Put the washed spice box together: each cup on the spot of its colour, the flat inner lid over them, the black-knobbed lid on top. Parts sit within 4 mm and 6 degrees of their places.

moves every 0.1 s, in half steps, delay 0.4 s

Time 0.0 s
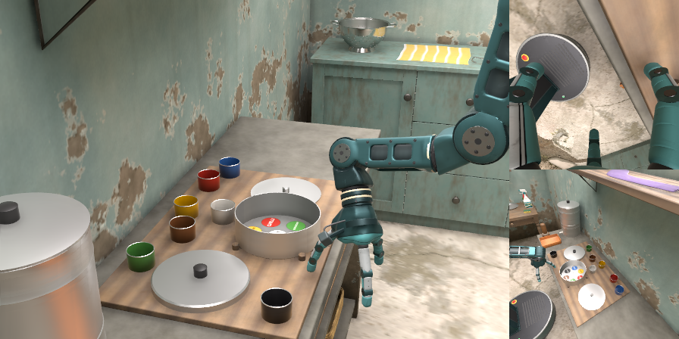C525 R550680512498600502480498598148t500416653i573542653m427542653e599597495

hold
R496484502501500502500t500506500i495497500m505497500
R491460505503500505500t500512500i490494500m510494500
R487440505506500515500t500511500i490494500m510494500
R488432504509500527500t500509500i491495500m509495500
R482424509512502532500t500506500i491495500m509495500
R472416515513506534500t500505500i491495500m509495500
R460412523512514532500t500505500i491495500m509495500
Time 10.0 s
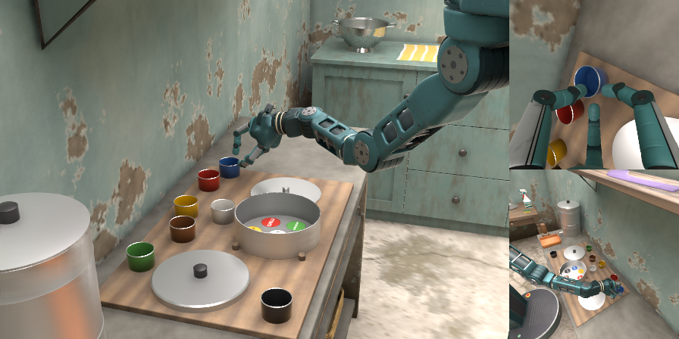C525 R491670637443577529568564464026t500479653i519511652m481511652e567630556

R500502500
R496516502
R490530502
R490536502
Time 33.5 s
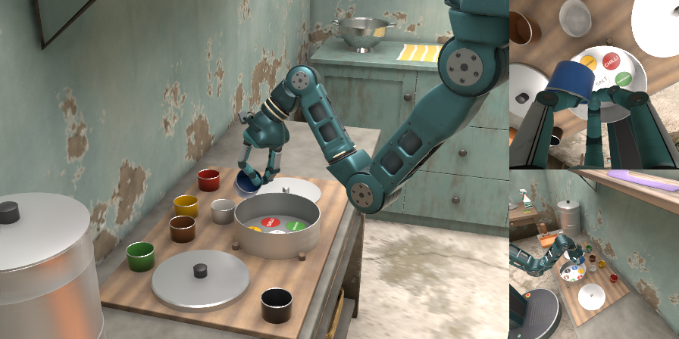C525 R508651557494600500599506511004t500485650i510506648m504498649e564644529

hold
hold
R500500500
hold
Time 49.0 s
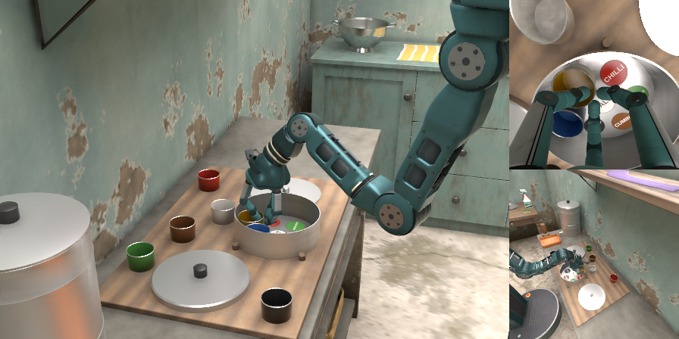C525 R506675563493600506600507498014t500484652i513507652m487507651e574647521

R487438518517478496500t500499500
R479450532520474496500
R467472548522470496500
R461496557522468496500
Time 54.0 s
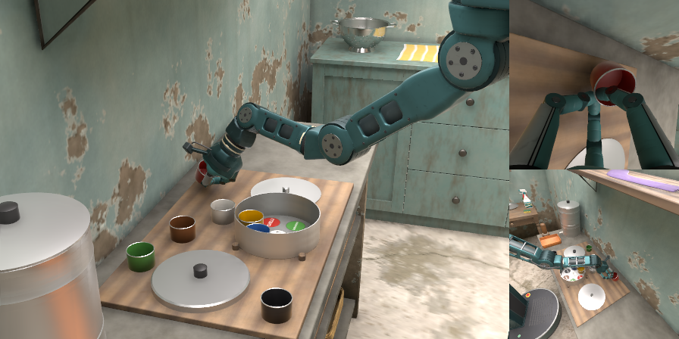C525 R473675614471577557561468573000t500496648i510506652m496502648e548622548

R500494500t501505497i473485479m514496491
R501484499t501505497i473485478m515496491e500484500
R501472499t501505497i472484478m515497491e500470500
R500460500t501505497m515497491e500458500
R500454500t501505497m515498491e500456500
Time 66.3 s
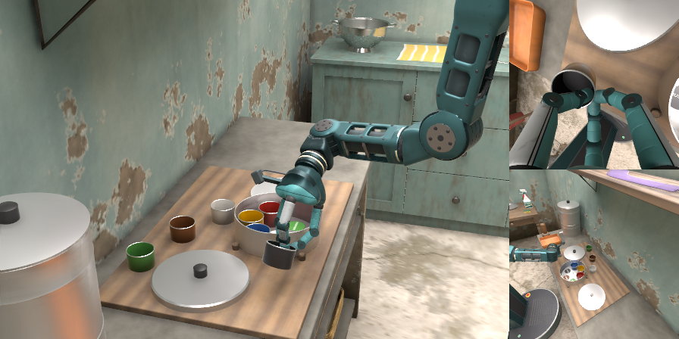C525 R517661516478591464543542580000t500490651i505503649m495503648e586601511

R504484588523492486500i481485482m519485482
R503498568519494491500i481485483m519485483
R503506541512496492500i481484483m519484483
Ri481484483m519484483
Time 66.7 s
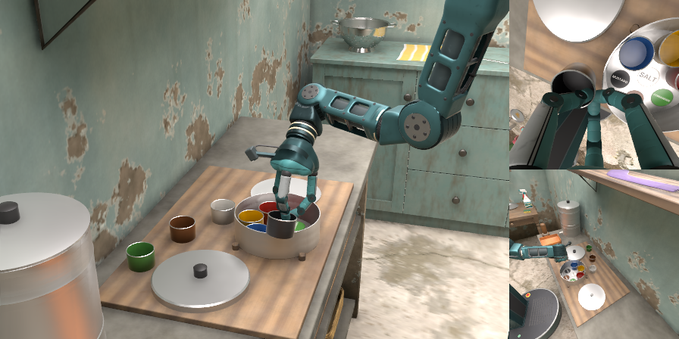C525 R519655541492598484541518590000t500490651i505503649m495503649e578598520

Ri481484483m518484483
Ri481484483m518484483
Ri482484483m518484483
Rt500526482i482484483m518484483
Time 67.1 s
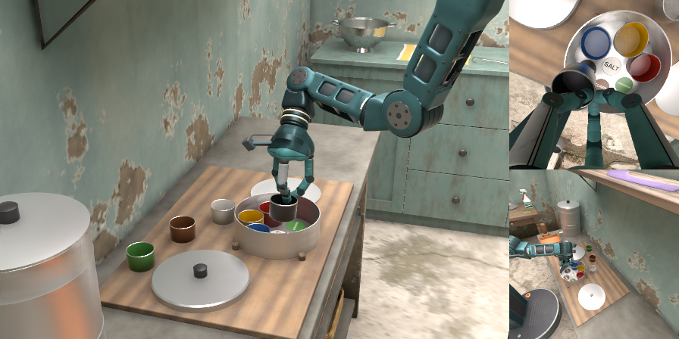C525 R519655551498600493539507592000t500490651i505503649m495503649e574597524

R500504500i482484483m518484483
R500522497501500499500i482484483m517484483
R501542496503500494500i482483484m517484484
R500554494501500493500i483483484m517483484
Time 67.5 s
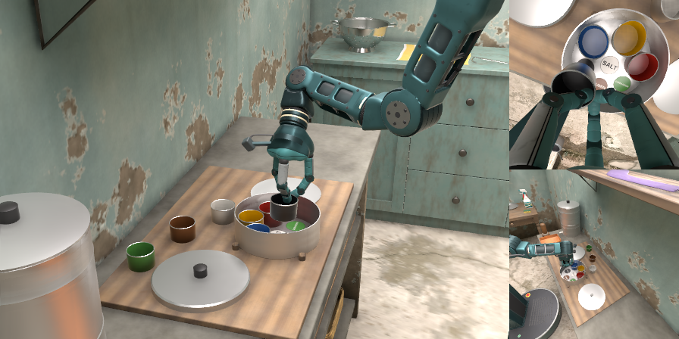C525 R519655551498600493539507592000t500490651i505503649m495503649e574597524

R500558497503500494500i483483484m517483484
R500560500i483483484m517483484
R500556500i483483484m516483484
R500546500t500526481i484483484m516483484
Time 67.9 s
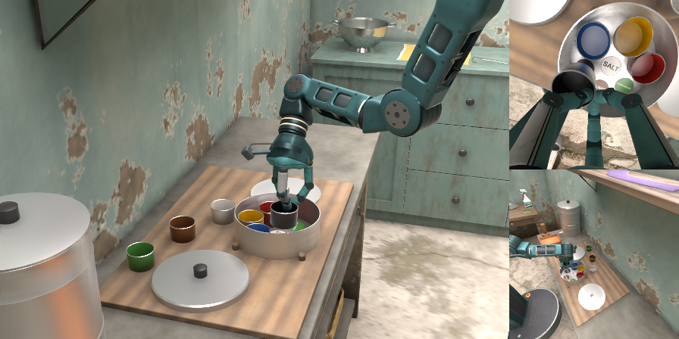C525 R519664550501600494539505592000t500490651i505503649m495503649e573596524

R501532499i484483484m516483484
R500516500i484483484m516483484
Ri484483484m515483484
Ri484483485m515483485
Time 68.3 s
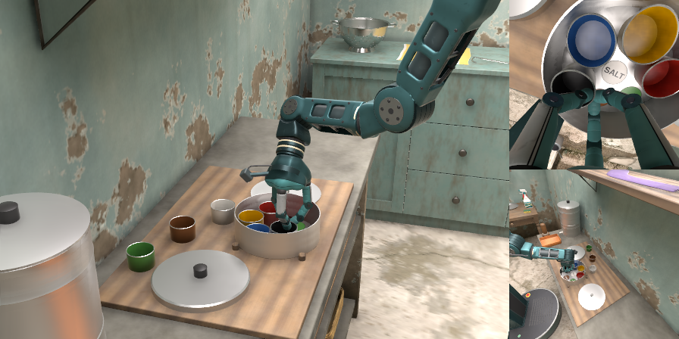C525 R520675550502600495539504592000t500490651i505503649m495503649e571595526

Ri485483485m515483485
Rt500521487i488487489m512487489
Rt500507496i496495497m504495497
Rt500499500i501500500m499500500
Rt500499500i501501500m499501500
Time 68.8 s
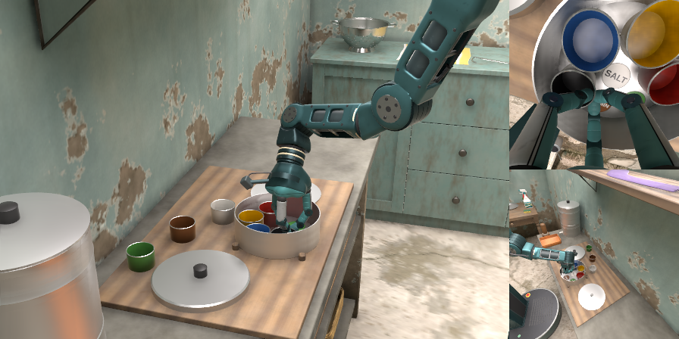C525 R520676550502600495539504592000t500490651i505503649m495503649e570595527

Rt500499500i502501500m498501500
Rt500499500i502501500m498501500
Rt500497500i503502500m497502500
Rt500497499m497502500
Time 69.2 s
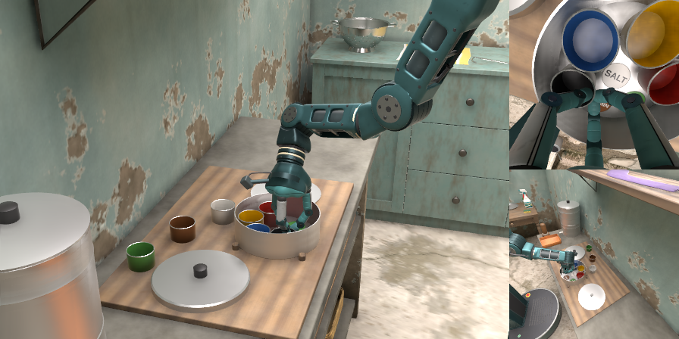C525 R520676550502600495539504592003t500487651i507504649m493504649e570595527

Ri503502500m497502500
Rt500498501i504503502m496503502
Rt500498501i505503502m495503502
R500490500t500498501i505503502m495503502
R497478500i503502502m497502502
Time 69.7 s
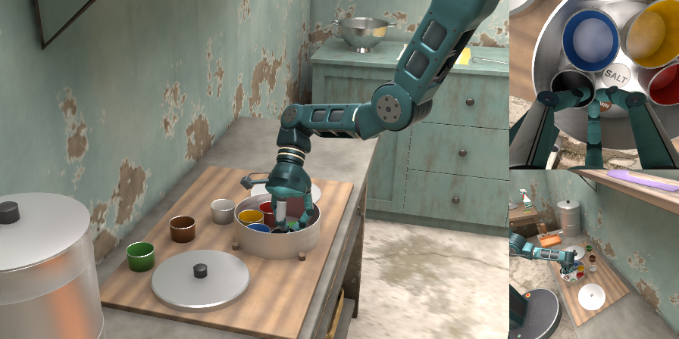C525 R520676550502600495539504592009t500484651i510506649m490506649e570595527

R487458502500504503500
R473440505500508506500
R449434508502514510500
R425436510503518511500t500499501
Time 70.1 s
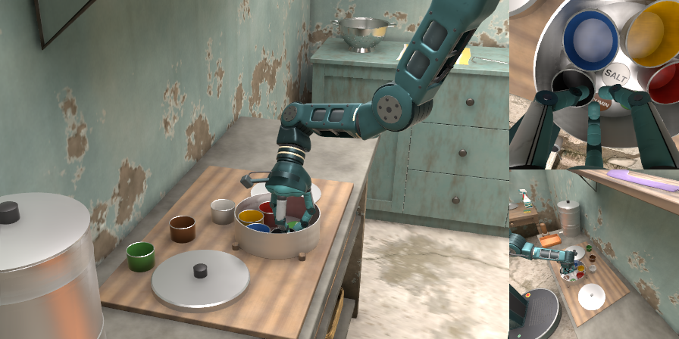C525 R519674550502600495539504592019t500482652i515509652m485509651e571595526

R411442514505522513500
R407446515503522514500
R406448514503522514500m499500500
R406446514505522515500
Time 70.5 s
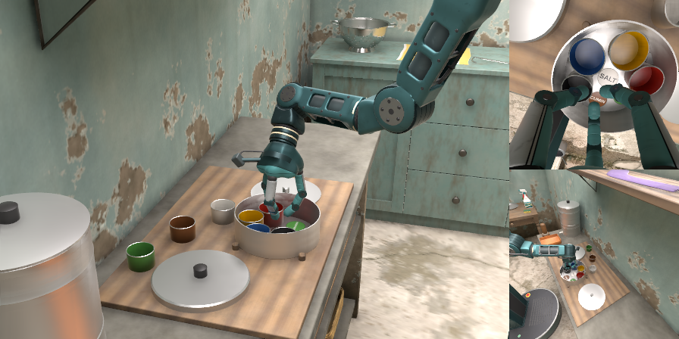C525 R507660552494600497548505587020t500481652i516509653m484509652e570595526

R406446514505522515500
R407448515505522515500
R406448514503520514500
R406448514505520515500
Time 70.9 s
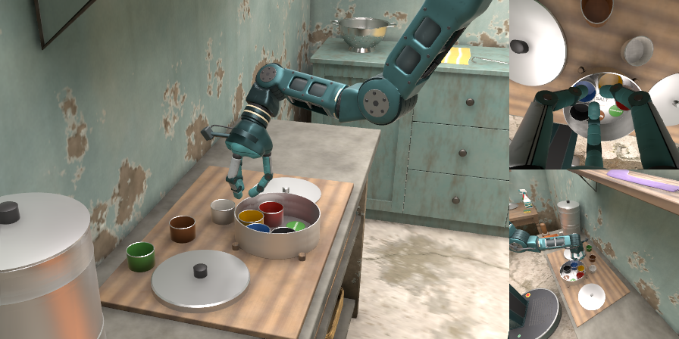C525 R490650554486599501560507580021t500481653i516509653m484509652e562591528

R409450514505520515500
R414452514503520514500
R428458510502518513500
R444466508503514511500
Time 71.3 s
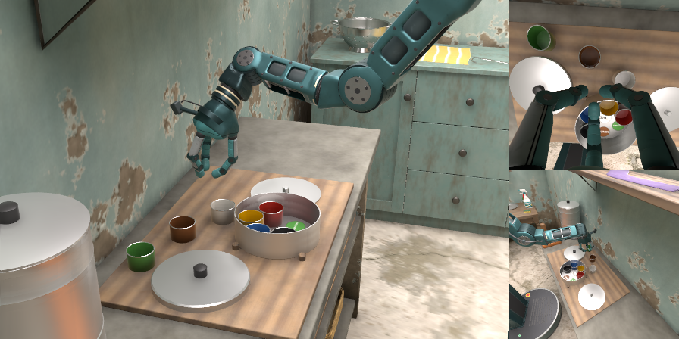C525 R468638558475597508571512569021t500481653i516509653m484509652e552585531

R469482504
hold
hold
hold
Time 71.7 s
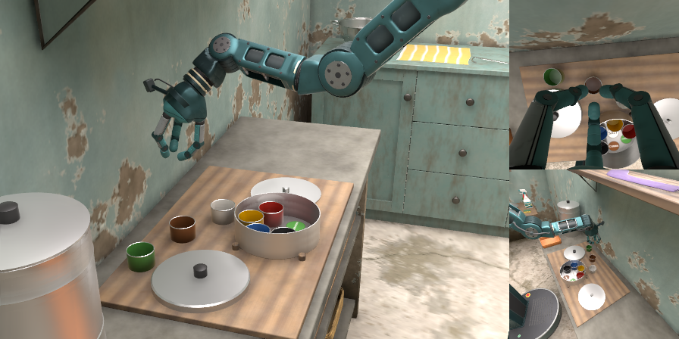C525 R455631560470594512577517561021t500481653i516509653m484509652e544579532

hold
hold
R500508500e500506500
R500520500e500518500
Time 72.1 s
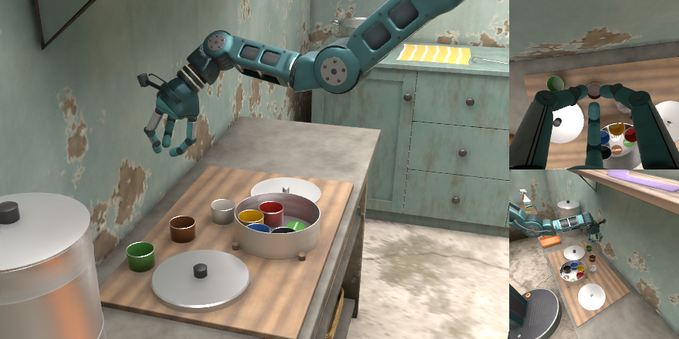C525 R453630560469594513577517561021t500481653i516509653m484509652e543578532

R500532500e500534500
R500544500e500544500
R500554500e500546500
R500554500e500544500
R500548500e500544500
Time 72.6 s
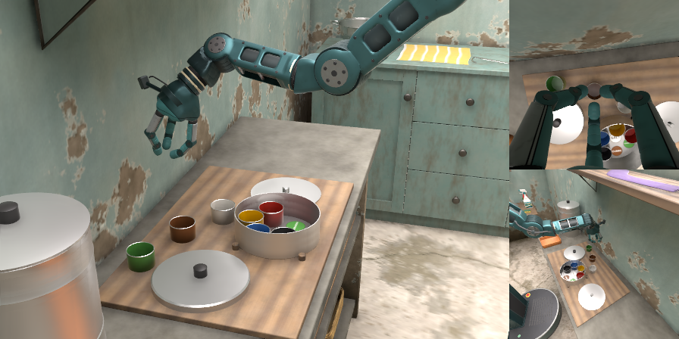C525 R453633560469594513577517561021t500481653i516509653m484509652e543581532

R500544500e500544500
R500544500e500544500
R500544500e500544500
R500544500e500544500
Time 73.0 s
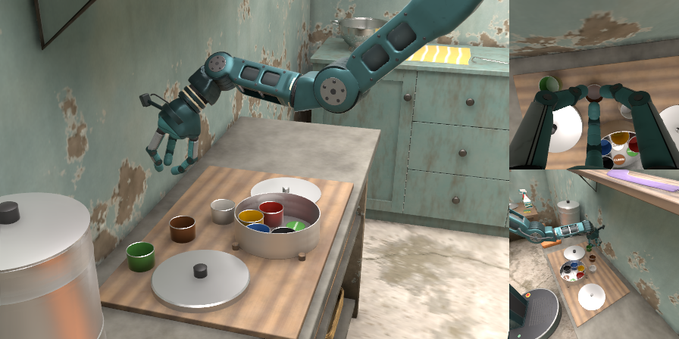C525 R453644560469594513577517561021t500481653i516509653m484509652e543591532

R500540500e500544500
R500542500e500544500
R500544500e500544500
R500544500e500544500
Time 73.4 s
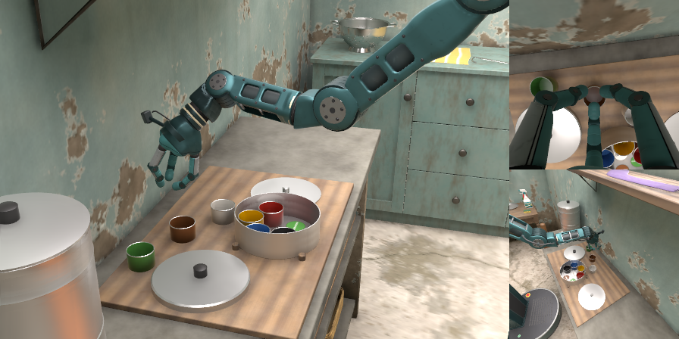C525 R453652560469594513577517561021t500481653i516509653m484509652e543600532

R500540500e500544500
R500532500e500544500
R500520500e500534500
hold
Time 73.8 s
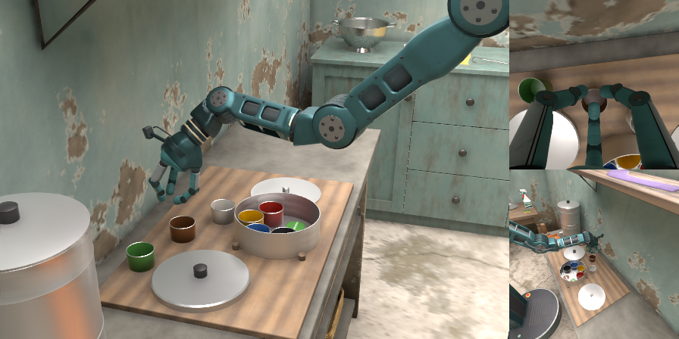C525 R453661560469594513577517561021t500481653i516509653m484509652e543609532

hold
hold
hold
R500502500
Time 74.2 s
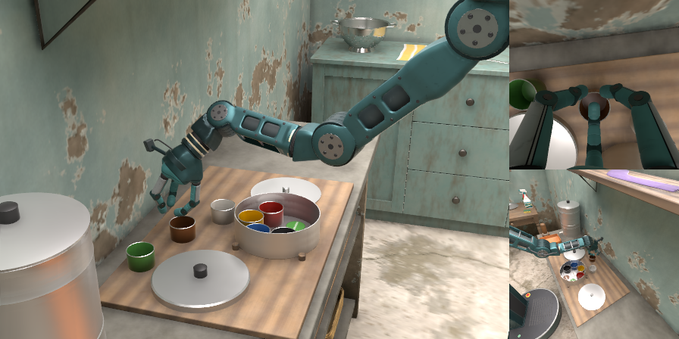C525 R453667560469594513577517561021t500481653i516509653m484509652e543616532

R500510500i501501500
R499526501
R497538503500502500500
R497538503
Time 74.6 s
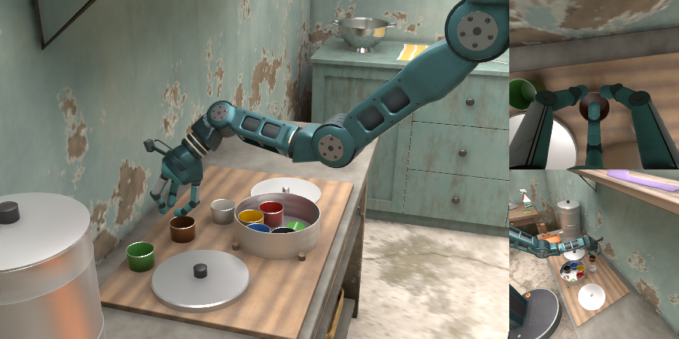C525 R453667560469594513577517561021t500481653i516509653m484509652e543615532

R499530501
R500516500
R500506500
hold
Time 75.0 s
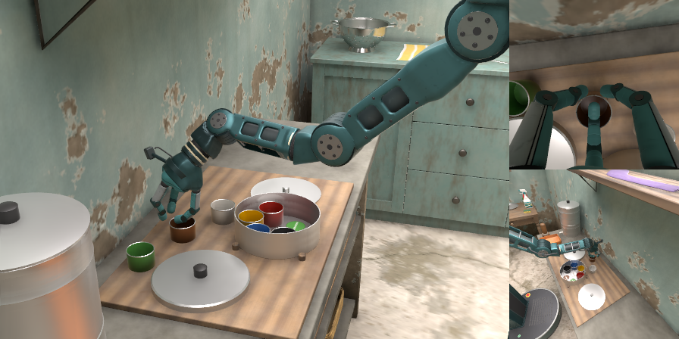C525 R453673561469594513578517560022t500481653i517510653m484509652e542615532

hold
Rt500505500i496498500m504498500
Rt500506500i495497500
Rt500506500m504497500
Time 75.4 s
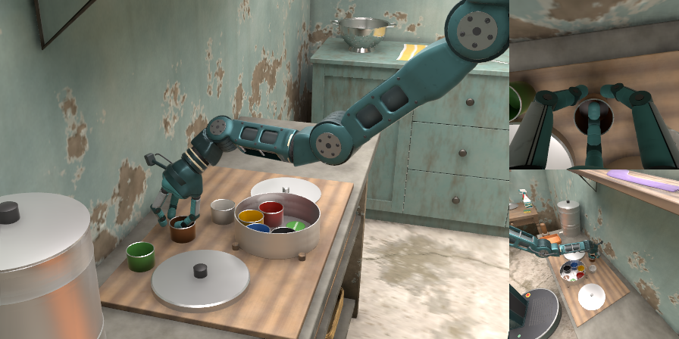C525 R453675561469594514578517560022t500481653i517510653m484509652e542614532

Rt500506500i495497500m505497500
Rt500506500i495497500
Rt500506500i495497500m505497500
Rt500501499i495497499m501500499
Rt500504498i496498498m504498498
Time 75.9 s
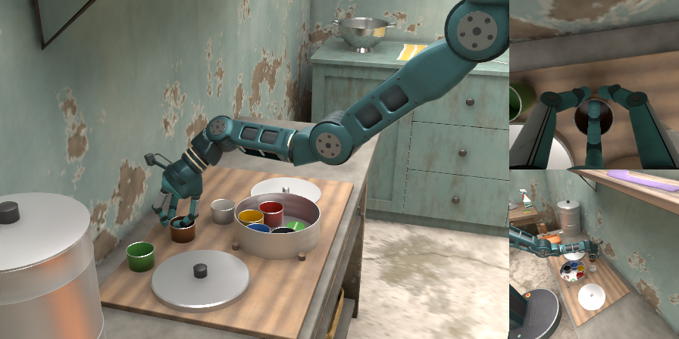C525 R453675561469594514578517560011t500487653i513507653m487507653e542614532

Rt500515492i484491489m517490489
Rt500524485i474485478m528484478
R500492500t500527481i469482472m533481471
R500468500499502499500t500526482i470483474
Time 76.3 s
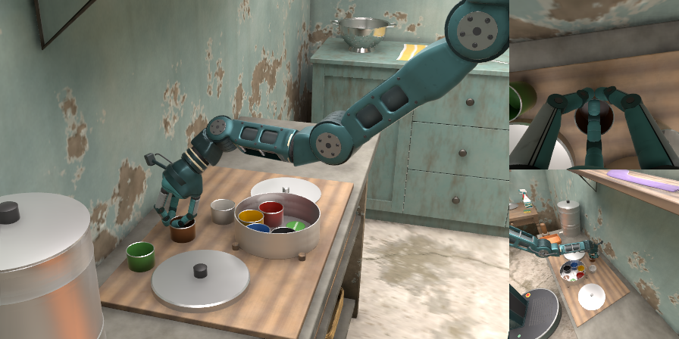C525 R453675561469594514578517560004t500491653i508505653m489506653e542614532

R500442500497506497500t500525483i470483474m532481473
R500416500495510493500t500523484i473485476m532481473
R507408498493514490500
R524416500493516490500
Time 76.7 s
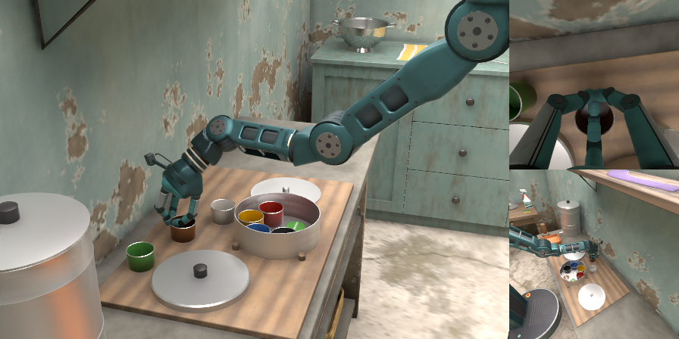C525 R453673561469594513578517560000t500496651i504502650m491505652e542614532

R551440501492516488500
R581468501492516488500
R599490501490516488500
R610506501490518488500t500522485i473484475
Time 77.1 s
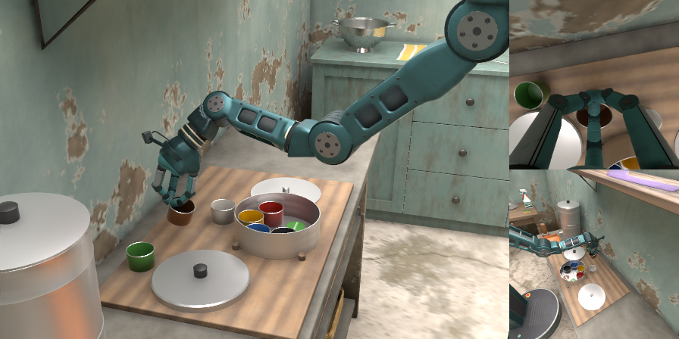C525 R454657560475596512583516553000t500496651i504502650m491505652e541614532

R613508501491518486500
R616510501489520485500
R615510499489520485500
R615510499489518485500
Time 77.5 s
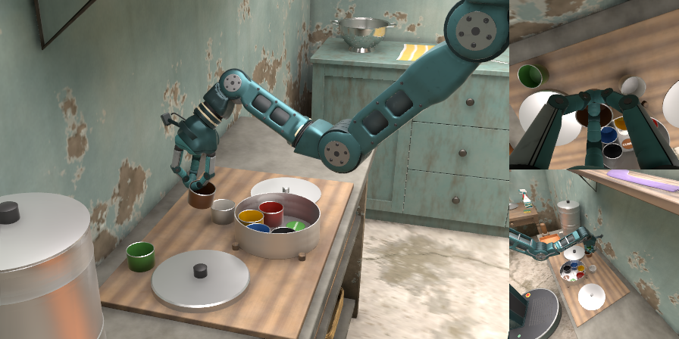C525 R471652560483598508590512542000t500496651i504502650m491505652e551622531

R615510499491518486500
R610510501490518488500
R600508500490516488500
R581506501491514489500
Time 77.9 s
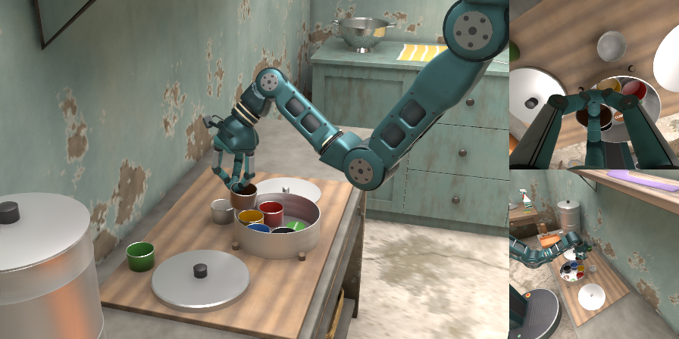C525 R498653560495600502596505527000t500496651i504502650m491505652e563629528

R557506500495510490500
R528504502t499521486m533482472
hold
hold
